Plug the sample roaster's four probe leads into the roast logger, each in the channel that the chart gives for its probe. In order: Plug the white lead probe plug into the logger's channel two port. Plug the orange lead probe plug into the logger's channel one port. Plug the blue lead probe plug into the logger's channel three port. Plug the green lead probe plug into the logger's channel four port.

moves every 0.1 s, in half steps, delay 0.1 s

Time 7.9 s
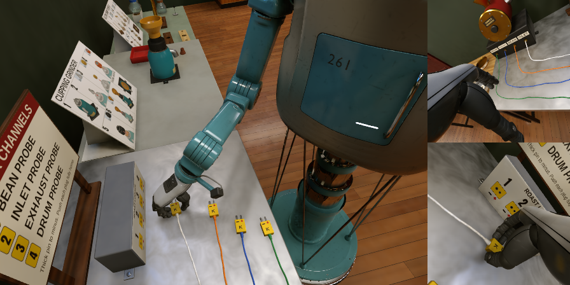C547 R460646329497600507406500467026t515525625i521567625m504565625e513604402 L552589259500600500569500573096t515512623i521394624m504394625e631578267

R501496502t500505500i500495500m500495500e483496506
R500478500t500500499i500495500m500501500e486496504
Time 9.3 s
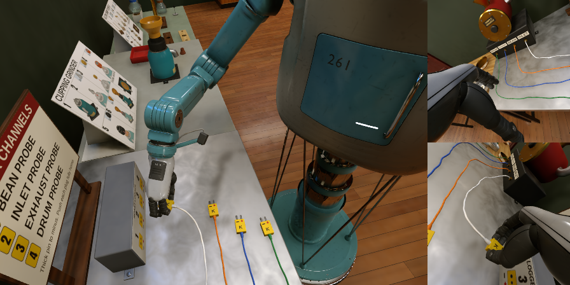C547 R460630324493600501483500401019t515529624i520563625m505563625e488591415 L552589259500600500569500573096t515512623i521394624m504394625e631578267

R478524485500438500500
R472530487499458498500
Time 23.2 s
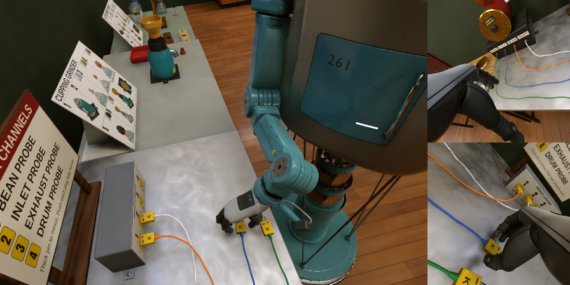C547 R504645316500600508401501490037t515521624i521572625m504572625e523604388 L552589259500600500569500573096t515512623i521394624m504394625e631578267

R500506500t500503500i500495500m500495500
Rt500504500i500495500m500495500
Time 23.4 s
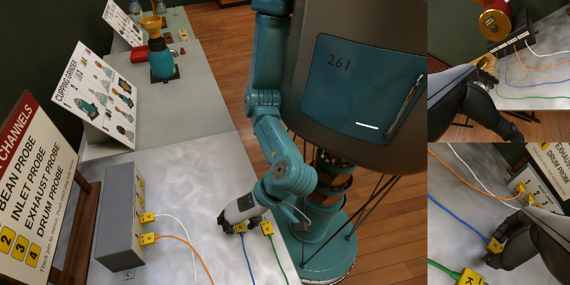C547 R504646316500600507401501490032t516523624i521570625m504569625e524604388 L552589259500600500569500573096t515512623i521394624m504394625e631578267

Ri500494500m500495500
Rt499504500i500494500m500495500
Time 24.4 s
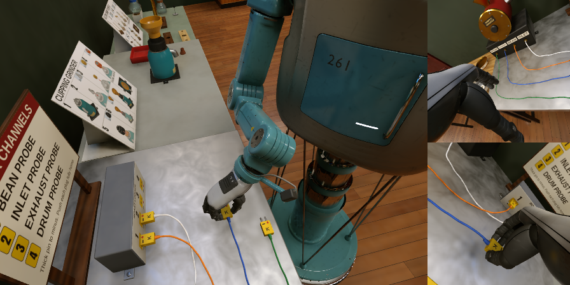C547 R494633320498600507407500464019t516528624i521562625m504562625e511603397 L552589259500600500569500573096t515512623i521394624m504394625e631578267

R440486524500432500500e414460581
R440492524500432500500e413448579
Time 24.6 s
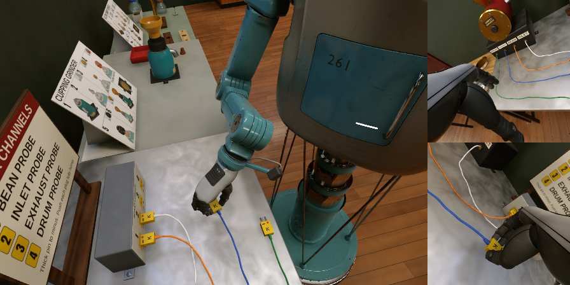C547 R487631323496600506418500443019t516528624i520562625m504562625e502600405 L552589259500600500569500573096t515512623i521394624m504394625e631578267

R438496524500432500500
R440500522499432498500
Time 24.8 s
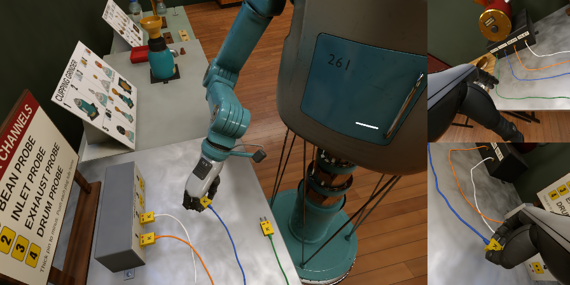C547 R481630326494600505435500424019t516528624i521562626m504562625e493595414 L552589259500600500569500573096t515512623i521394624m504394625e631578267

R438502523499432498500
R435506521499432498500
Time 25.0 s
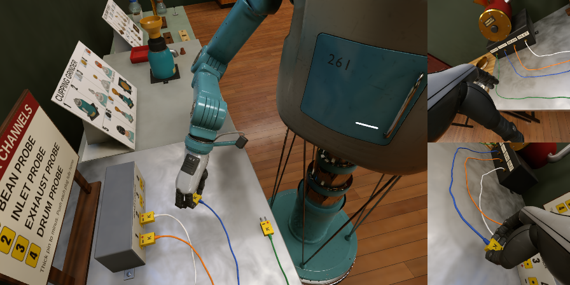C547 R475630328493600504456501410019t516528624i521562626m504562625e486588421 L552589259500600500569500573096t515512623i521394624m504394625e631578267

R431510522499432498500
R425518520499436498500
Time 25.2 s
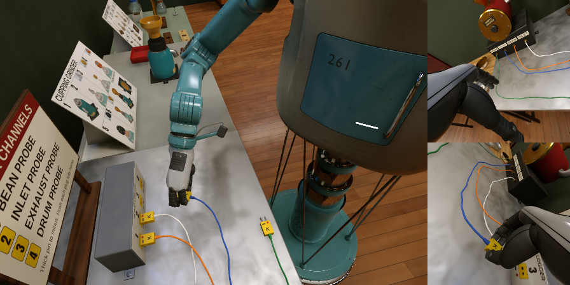C547 R469630331493600503480501402019t516528624i521562626m504562625e479581426 L552589259500600500569500573096t515512623i521394624m504394625e631578267

R420524517499442498500
R430528510498462499500
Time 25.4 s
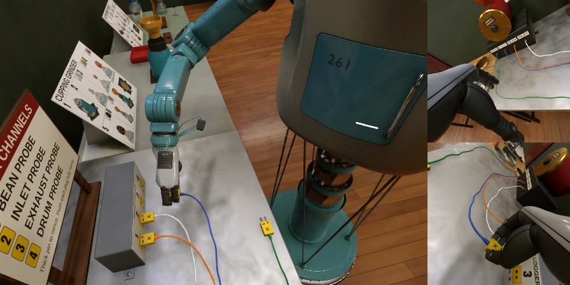C547 R461632333493600501504501400019t516528624i521562626m504562625e474574427 L552589259500600500569500573096t515512623i521394624m504394625e631578267

R453526502498482501500
R477516500
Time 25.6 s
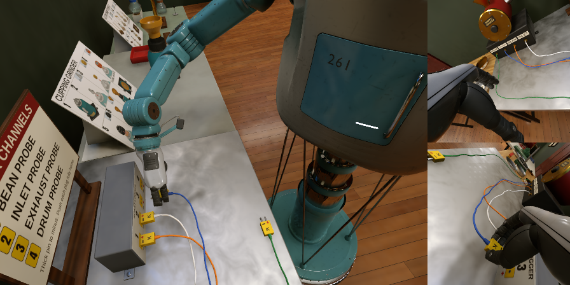C547 R453635335493600499519500402019t516528624i521562626m504562625e472573424 L552589259500600500569500573096t515512623i521394624m504394625e631578267

hold
R500500500500500500500
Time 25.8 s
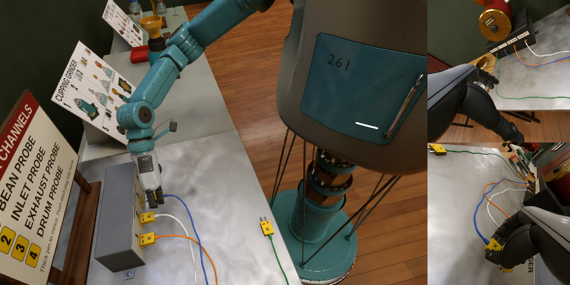C547 R450636335493600499522500402019t516528624i521562626m504562625e472573423 L552589259500600500569500573096t515512623i521394624m504394625e631578267

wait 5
R502502499
hold
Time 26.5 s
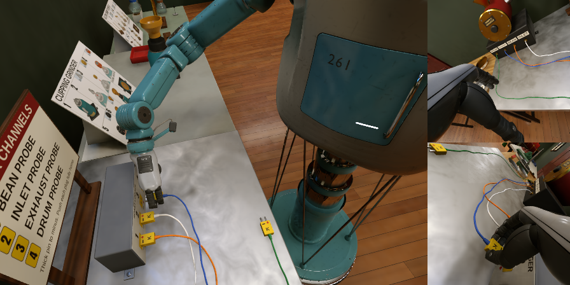C547 R450637335493600499522500402019t516528624i521562626m504562625e472573422 L552589259500600500569500573096t515512623i521394624m504394625e631578267

hold
hold
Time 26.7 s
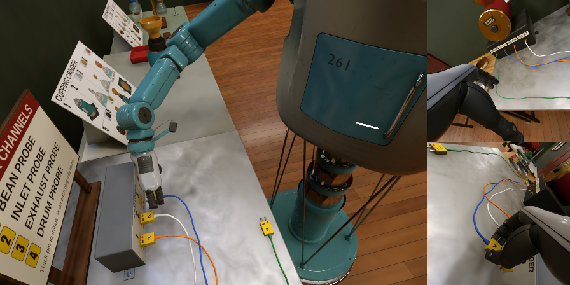C547 R450637334493600499522500402019t516528624i521562626m504562625e472573422 L552589259500600500569500573096t515512623i521394624m504394625e631578267

R490498501499496498500
R482498501499494498500
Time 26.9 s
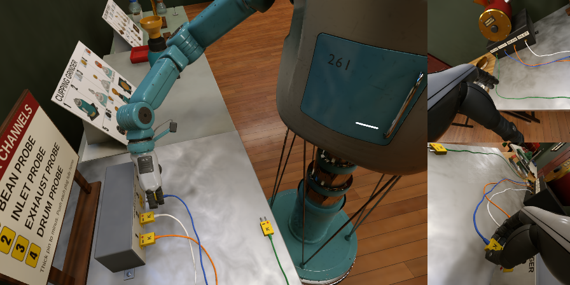C547 R450637335493600499522500402019t516528624i521562626m504562625e472573422 L552589259500600500569500573096t515512623i521394624m504394625e631578267

R479498497
R480498495500498500500
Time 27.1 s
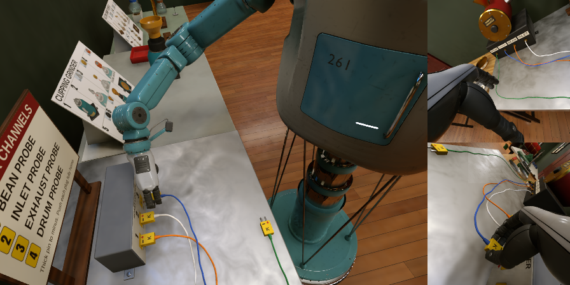C547 R448637335494600498524500403019t516528624i521562626m504562625e472573421 L552589259500600500569500573096t515512623i521394624m504394625e631578267

R480500495500496500500
R479500497500494500500
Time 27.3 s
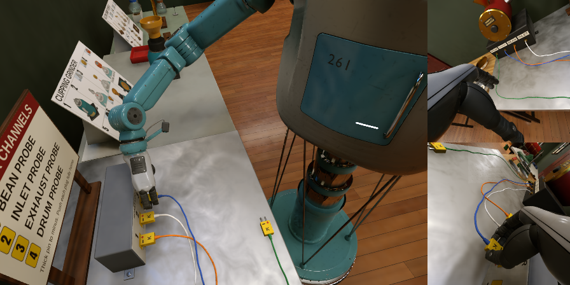C547 R446637334494600498525500403019t516528624i521562626m504562625e472573420 L552589259500600500569500573096t515512623i521394624m504394625e631578267

R475498498500492500500t501528489i499481492
R473500499501492502500
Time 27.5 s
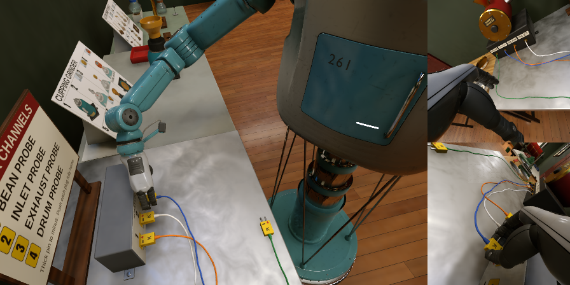C547 R445636334495600498528499404019t517528624i521562626m504562625e471573418 L553589259500600500569500573096t515512623i521394624m504394625e631578267

R475500500501490502500
R475498500499488502500t498527490i499479492
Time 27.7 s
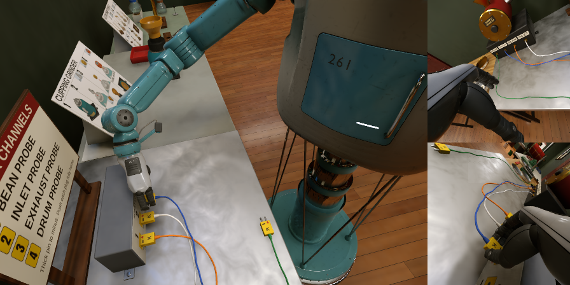C547 R444637333495600498531500405018t519529624i521563626m504562625e471573416 L553589259500600500569500573096t515512623i521394624m504394625e631578267

R475498500499488502500
R481500499501492502500
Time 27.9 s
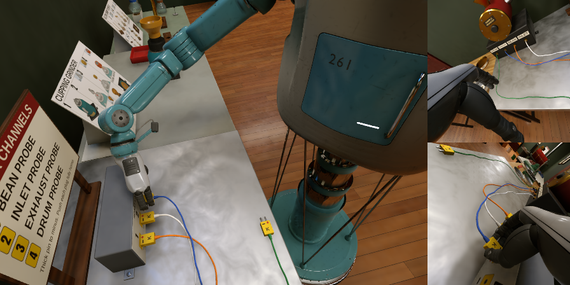C547 R443637333496600497536499407018t519529624i521563626m504562625e471573414 L553589259500600500569500573096t515512623i521394624m504394625e631578267

R485498500501506504500t495526490
R487498499499522504500
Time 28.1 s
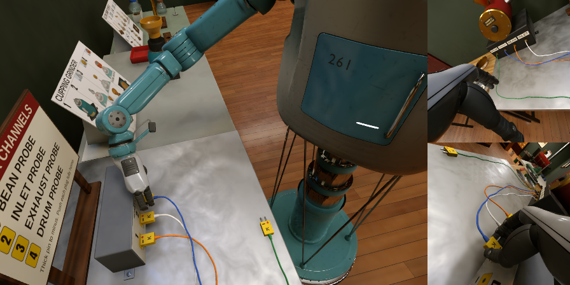C547 R443637333496600498538499408018t520529624i521564626m504561625e471573413 L553589259500600500569500573096t515512623i521394624m504394625e631578267

R496500501499524504500
R502500501501520502500
